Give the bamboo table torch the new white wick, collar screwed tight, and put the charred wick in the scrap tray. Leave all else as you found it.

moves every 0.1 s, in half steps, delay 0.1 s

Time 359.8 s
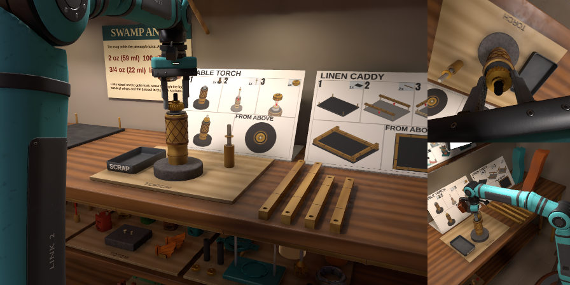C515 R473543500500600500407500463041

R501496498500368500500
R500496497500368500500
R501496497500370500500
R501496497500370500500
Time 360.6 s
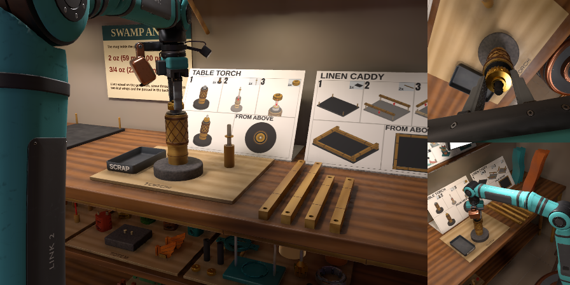C515 R473543500500600500543500410041

R501496498500392500500
R502496499500436500500
hold
hold
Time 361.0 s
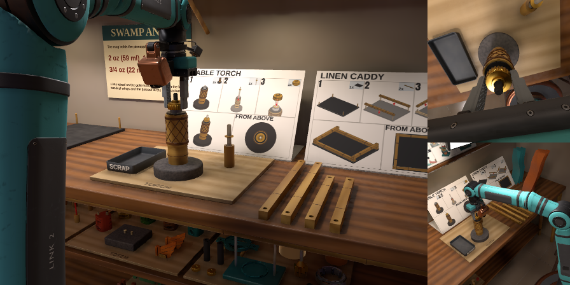C515 R473543500500600500590500455041

hold
R499496498500502500511
hold
R499498498
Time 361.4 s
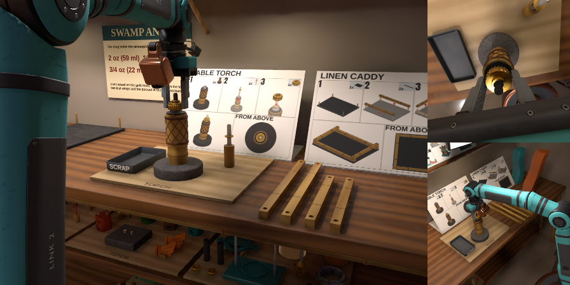C515 R473543500500600500591500457052

R499498498500500500500
R499498498500508500500
R499498498500544500500
R499498498500588500500
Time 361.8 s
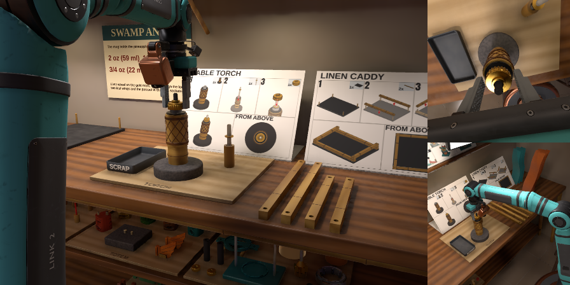C515 R473543500500600500589500454052

R501498497500618500500
R500498497500630500500
R500498497500630500500
R499498497500630500500
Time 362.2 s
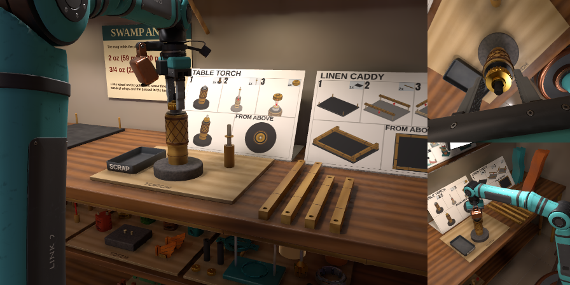C515 R473543500500600500538500407052

R501498498502630501500
R500496498502632500500
R500496498502632500500
R499496498500630500500
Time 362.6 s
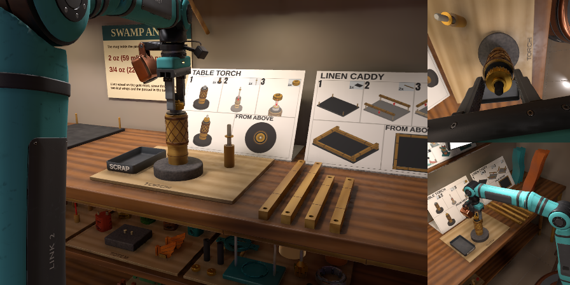C515 R473543500500600500458500409052

R499498498500630500500
R499498499500630500500
R498498499501632498500
R499498497501630498500
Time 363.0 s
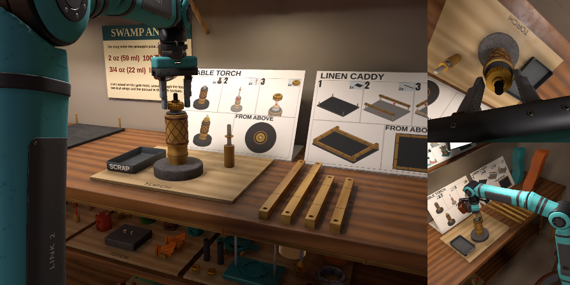C515 R473543500500600500405500468052

R500498498500630498500
R500498498500630500500
R500498498500632500500
R499498498500632500500
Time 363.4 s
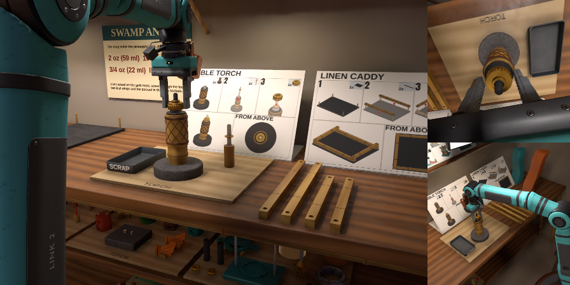C515 R473543500500600500412500547052

R499496498502630499500
R499496499501630499500
R499498497500630500500
R499498497500624500500
